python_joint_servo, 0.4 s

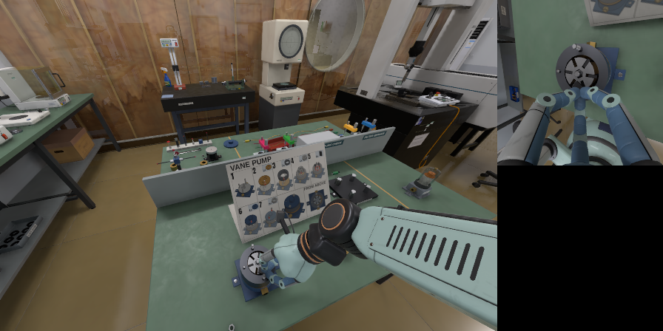R joints -9 -20 142 38 44 82, 237 151 99, 8 47 -88, -15 -87 -47, 0, tips 0 -8 147, 6 4 148, -7 4 147. Torso joints 158. Base. Camera 68 207 571, 79 -3 -62, -3 -100 0
arm.servo_j([-0.154, -0.355, 2.485, 0.658, 0.762, 1.424])
arm.gripper.move(0.000)
arm.move_thumb(0.000, -0.008, 0.147)
arm.move_index(0.006, 0.004, 0.148)
arm.move_middle(-0.007, 0.004, 0.147)
torso.move(0.158)
base.move(0.000, 0.000, 0.000)

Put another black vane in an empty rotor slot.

arm.servo_j([-0.148, -0.340, 2.483, 0.664, 0.764, 1.400])
arm.move_thumb(0.000, -0.004, 0.145)
arm.move_index(0.001, 0.001, 0.144)
arm.move_middle(-0.002, 0.001, 0.144)
